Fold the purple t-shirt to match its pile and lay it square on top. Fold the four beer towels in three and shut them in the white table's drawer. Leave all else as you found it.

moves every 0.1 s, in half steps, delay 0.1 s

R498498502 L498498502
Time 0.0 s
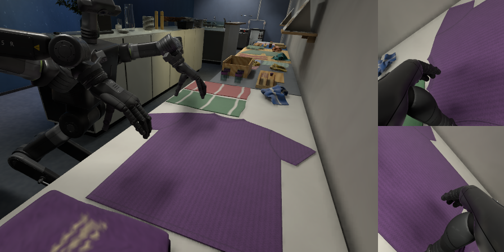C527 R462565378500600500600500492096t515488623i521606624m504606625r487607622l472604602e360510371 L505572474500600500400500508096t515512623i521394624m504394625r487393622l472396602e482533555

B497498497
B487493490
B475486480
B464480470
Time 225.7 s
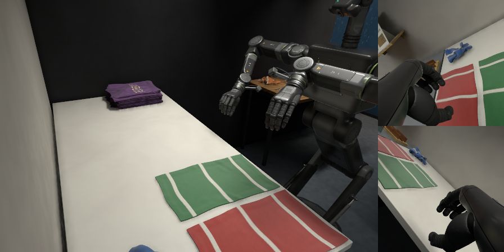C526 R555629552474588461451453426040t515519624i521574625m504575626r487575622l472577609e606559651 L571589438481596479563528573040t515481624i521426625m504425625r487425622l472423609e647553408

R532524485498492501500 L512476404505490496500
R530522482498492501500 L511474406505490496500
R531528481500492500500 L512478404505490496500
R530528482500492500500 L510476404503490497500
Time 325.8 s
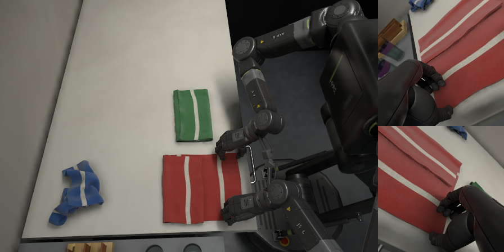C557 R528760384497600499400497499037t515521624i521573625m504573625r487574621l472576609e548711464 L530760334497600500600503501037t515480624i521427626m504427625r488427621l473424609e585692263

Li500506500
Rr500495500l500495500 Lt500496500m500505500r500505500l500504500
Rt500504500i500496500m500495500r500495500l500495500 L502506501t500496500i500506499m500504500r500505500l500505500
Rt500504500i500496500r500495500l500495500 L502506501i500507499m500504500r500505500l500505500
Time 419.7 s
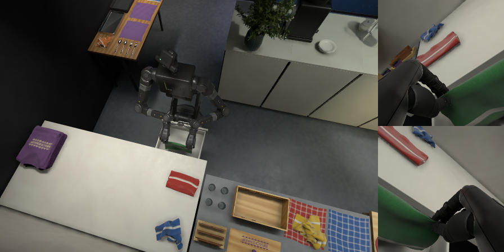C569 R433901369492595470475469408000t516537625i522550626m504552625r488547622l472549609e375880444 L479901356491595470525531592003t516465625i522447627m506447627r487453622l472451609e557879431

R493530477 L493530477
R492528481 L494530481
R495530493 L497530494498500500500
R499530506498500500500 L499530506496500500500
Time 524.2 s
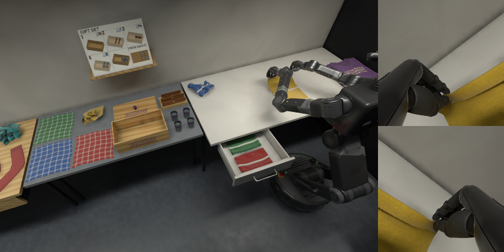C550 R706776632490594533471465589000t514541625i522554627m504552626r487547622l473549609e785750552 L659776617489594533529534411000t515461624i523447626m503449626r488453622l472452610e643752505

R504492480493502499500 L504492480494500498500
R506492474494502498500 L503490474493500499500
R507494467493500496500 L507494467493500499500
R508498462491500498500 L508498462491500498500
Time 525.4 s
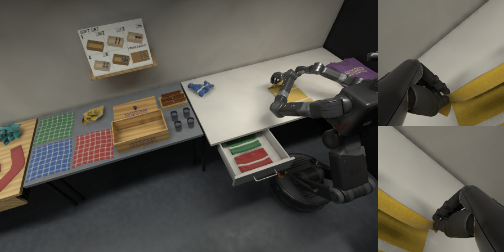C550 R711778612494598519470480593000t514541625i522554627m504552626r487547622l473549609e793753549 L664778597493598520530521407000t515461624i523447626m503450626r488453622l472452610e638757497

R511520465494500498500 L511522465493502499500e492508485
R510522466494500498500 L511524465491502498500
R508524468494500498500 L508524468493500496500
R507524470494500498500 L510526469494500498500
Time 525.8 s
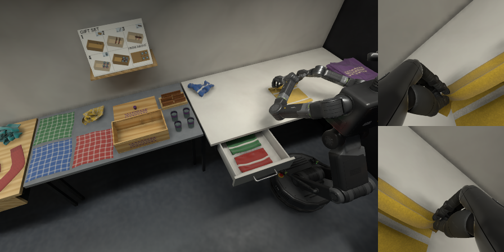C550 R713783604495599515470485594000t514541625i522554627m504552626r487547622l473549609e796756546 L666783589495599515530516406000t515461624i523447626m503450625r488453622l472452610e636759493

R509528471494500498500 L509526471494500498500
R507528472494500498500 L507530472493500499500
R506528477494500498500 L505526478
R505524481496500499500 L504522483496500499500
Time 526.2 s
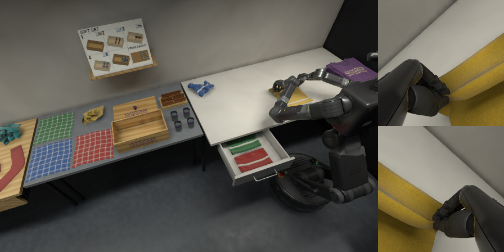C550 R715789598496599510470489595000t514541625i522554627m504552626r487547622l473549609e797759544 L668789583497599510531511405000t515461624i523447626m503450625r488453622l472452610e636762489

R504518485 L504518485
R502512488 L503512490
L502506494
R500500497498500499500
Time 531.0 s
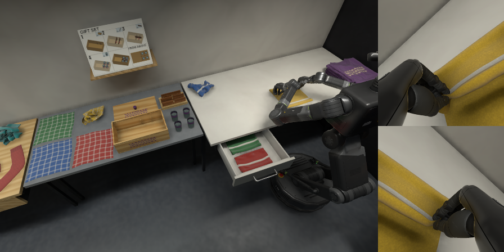C550 R716793595496599511469488594000t514541625i522554627m504552626r487547622l473549609e800761541 L669793580496599511531512405000t515461624i523447626m503450625r488453622l472452610e636764486

R501496498 L500496497
hold
hold
hold
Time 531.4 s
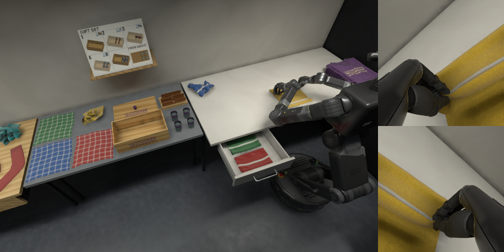C550 R716792595495599513469486594000t514541625i522554627m504552626r487547622l473549609e801762541 L669792579496599513531514406000t515461624i523447626m503450625r488453622l472452610e635764485

Rt505537481i497477490m501490494l499501500 Lt504467484i496523490m501509495r499499500l500499500
R501498496t503523489i498488495m500498497r500507501l498507501 L501498496t502480491i498511495m501501497r499492501l499493501
R501498493498500499500t501497498i499506499m500510499r498520502l498518501 L502498494498500499500t500503499i499493500m501486501r499485501l498481501
R502496491496500499500t501481499i499517499m500515499r499526501l499521501 L502496491497500500500t500518501i499481500m501481501r499477500l499475500
R501496493t501477500i499518500m500519500r500517499l501519499 L502496491497500500500t500521501i499482500m501484500r501483500l501484499
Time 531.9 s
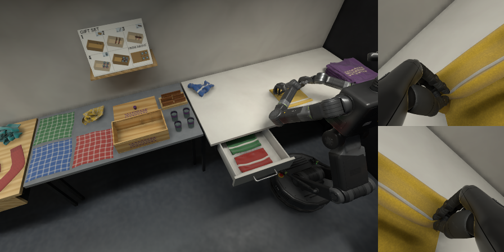C550 R716792594496599513469486594000t514541625i522555627m504555625r487555623l471556610e801762541 L670792579496599513531513406000t515460624i523445627m503446625r487446623l471444611e635765485

R502496494t500480500i500516499r502509498 L502496494497500500500i499484498m500488499r501492499
R502498491498500499500t500493500i500506499m500506500 L502498494t500506500i499494499r501495499l501496499
R502498491496500499500l501502500 L504498493498500499500m500497500
R502496491i500499500 L502498491497500497500
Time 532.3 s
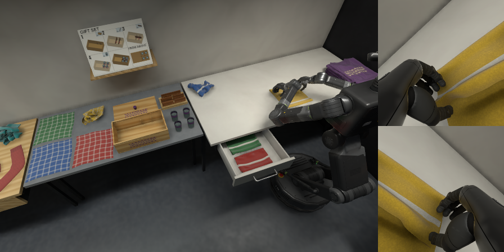C550 R717792593496599511469488594039t515519624i521574625m504574625r487573622l472575609e801762541 L670792578496599511531511405038t515480625i521426625m504428625r488430622l472427610e635764485

R501496493498500499500e503492505 L502498491
R502498494498500499500e503494505 L501496493497500500500
R501498496
R501498496
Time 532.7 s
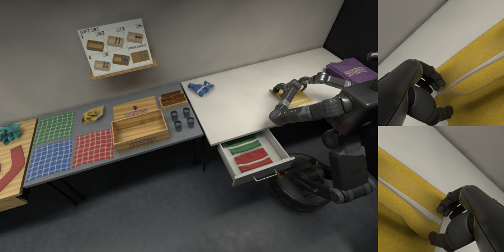C550 R717792592497600509469490595038t515520624i521573625m504573625r488573622l472576609e801761541 L670792576497600509531509405038t515480625i521426625m504427625r488427621l472424609e635764485

L501498498
hold
hold
R504496493498500499500 L504496493
R506492487 L504492485498500499500
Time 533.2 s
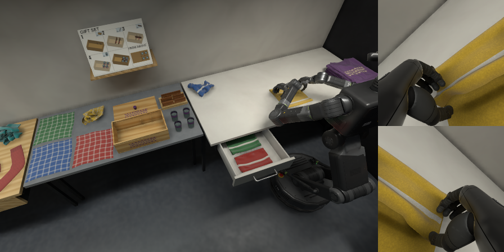C550 R717792591497600509469491595038t515520624i521573625m504573625r488573622l473576609e801761541 L670792576497600508531509405038t515480625i521426625m504427625r488427621l472424609e635764485

R507488479496500499500 L507488479497500497500
R508486475496500499500 L508486475496500499500e493494496
R511486468496500499500 L512486466496500499500e492496494
R512488461497500497500 L512488461496500499500e493500489
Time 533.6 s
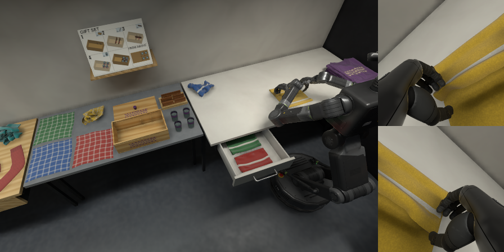C550 R718789587498600506469494595038t515520624i521573625m504573625r488573622l473576609e802761541 L672790572498600506531507405038t515480625i521426625m504427625r488427621l472424609e634764484

R514488457497500497500 L514490457e496506486
R514488455 L514490457498500499500e496506486
R516492456497500500500 L516490456498500499500
R516494456 L514492455
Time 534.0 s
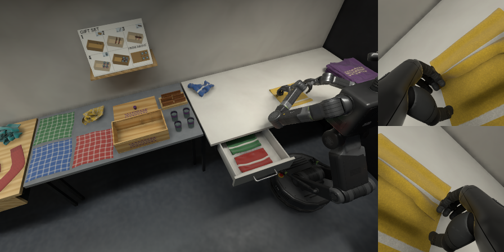C550 R721788578499600504469496595038t515520624i521573625m504573625r488573622l473576609e805761540 L675788563499600505531505405038t515480625i521426625m504427625r488427621l472424609e633765481

R514494457498500499500 L514496455497500500500
R513498456 L514500457
R513502456 L514504457
R514506457 L514504457
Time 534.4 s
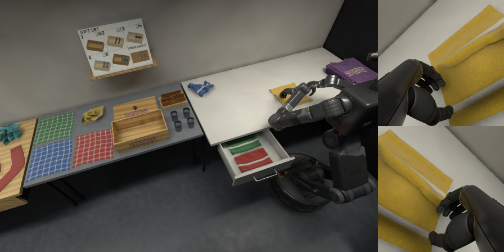C550 R725787569499600503469496595038t515520624i521573625m504573625r488573622l473576609e808763537 L678787554499600503531504405038t515480625i521426625m504427625r488427621l472424609e632767477

R513508462 L513506462
R511508468 L511506468
R506506477 L508506478
R506504484 L506506484
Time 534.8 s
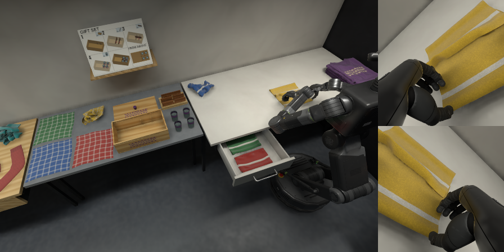C550 R727789562499600503469497595038t515520624i521573625m504573625r488573622l473576609e811765533 L681789547499600503531504405038t515480625i521426625m504427625r488427621l472424609e632769473

hold
R501500496 L501500496
hold
hold
hold
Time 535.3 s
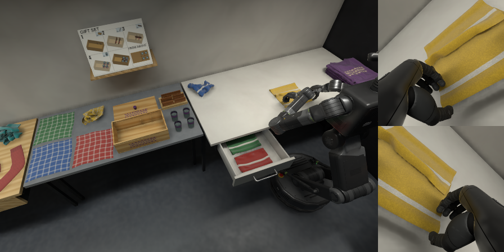C550 R728789560499600503469497595038t515520624i521573625m504573625r488573622l473576609e812765532 L681790545499600503531503405038t515480625i521426625m504427625r488427621l472424609e633769472

hold
hold
R499498502 L499500502
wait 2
L500498500
R500500500
hold
L500498503
R500498500 L499496507
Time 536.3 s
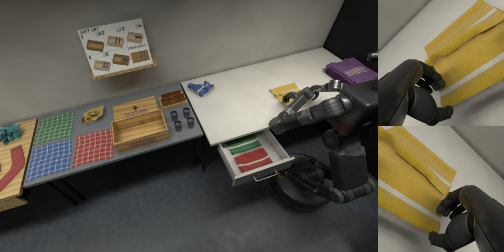C550 R728790561499600503469497595038t515520624i521573625m504573625r488573622l473576609e812765532 L681790545499600503531503405038t515480625i521426625m504427625r488427621l472424609e633769472

L498492512498500499500
L497490516
L498488522498500499500e499490523
Re503494505 L497488529498500499500
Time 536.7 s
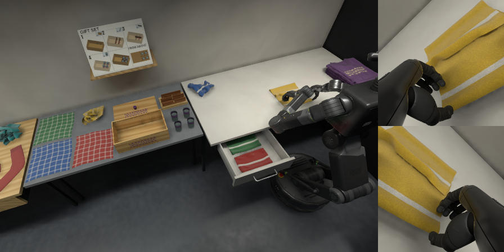C550 R728790561499600503469497595038t515520624i521573625m504573625r488573622l473576609e812765532 L681788548499600502531502405038t515480625i521426625m504427625r488427621l472424609e633769474

L496488533496500499500
L495488535
L496490533497500497500
L497492532
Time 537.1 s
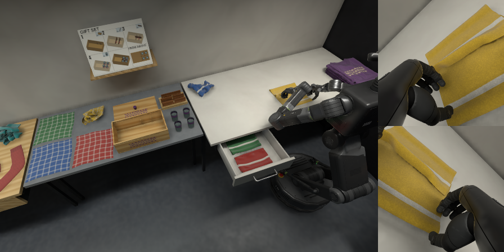C550 R728790561499600503469497595038t515520624i521573625m504573625r488573622l473576609e812765533 L680786555500600500531500405038t515480625i521426625m504427625r488427621l472424609e634767480

L497494532498500499500
L498496534497500500500
L496498536
L497498539497500500500
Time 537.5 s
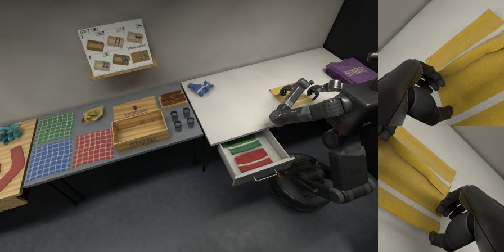C550 R728790561499600503469497595038t515520624i521573625m504573625r488573622l473576609e812765533 L679786562501600498531497405038t515480625i521426625m504427625r488427621l472424609e636765485

L498500537
L498500537498500499500
L497500532498500499500
L497498529498500499500
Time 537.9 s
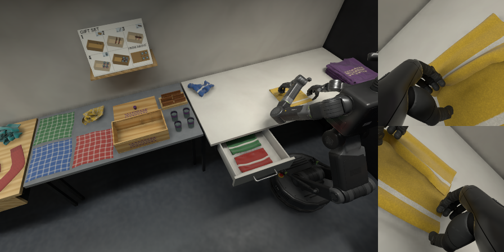C550 R728790561499600503469497595038t515520624i521573625m504573625r488573622l473576609e812765533 L679786570501600496531495405038t515480625i521426625m504427625r488427621l472424609e638763490

L499506523
L500516516
L500526510
L499534504
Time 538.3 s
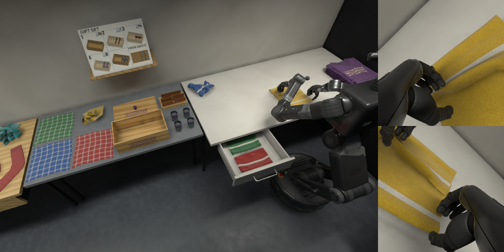C550 R728790561499600503469497595038t515520624i521573625m504573625r488573622l473576609e812765533 L678788575502600495531495405038t515480625i521426625m504427625r488427621l472424609e640763493

L501534496
L503526487
L505514481
L506504477
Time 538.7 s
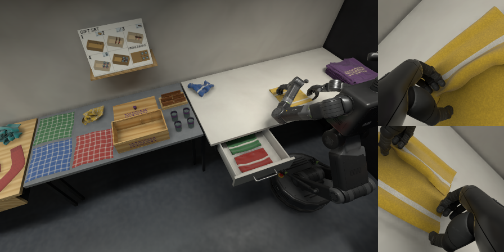C550 R728790561499600503469497595038t515520624i521573625m504573625r488573622l473576609e812765533 L679795574502600495531495405038t515480625i521426625m504427625r488427621l472424609e641765490

L507500479e492502491
L506498484
L503496490
hold
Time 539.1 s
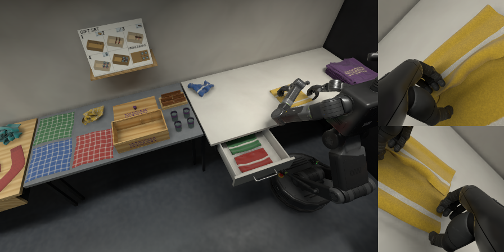C550 R728790561499600503469497595038t515520624i521573625m504573625r488573622l473576609e812765533 L680795570502600495531495405038t515480625i521426625m504427625r488427621l472424609e640766488

L500498497
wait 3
L500502500
L499504502
L498504506
L496502507
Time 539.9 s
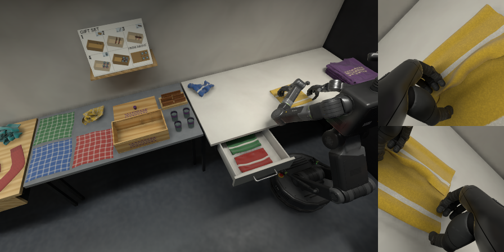C550 R728790561499600503469497595038t515520624i521573625m504573625r488573622l473576609e812765533 L680796570502600495531495405038t515480625i521426625m504427625r488427621l472424609e640766488

L497498510
L495498512i501500500
L495498512
L495498512m500499501
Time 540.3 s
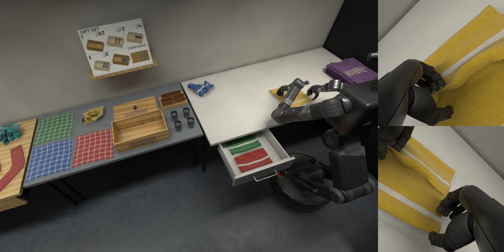C550 R728790561499600503469497595038t515520624i521573625m504573625r488573622l473576609e812765533 L679796572502600495531495405038t515480625i521427625m504427625r488427621l472424609e640765489

L498498509
L498498506
hold
hold
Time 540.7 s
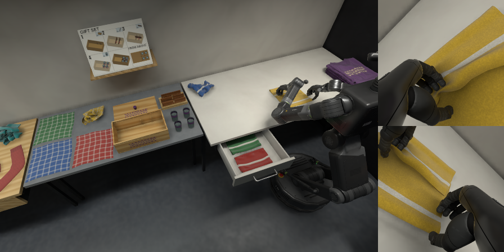C550 R728790561499600503469497595038t515520624i521573625m504573625r488573622l473576609e812765533 L679796575502600495531495405038t515480625i521427625m504427626r488427621l472424609e641765490

hold
L498492499m499499500
L498484499
L498474499
L499470494m500500499
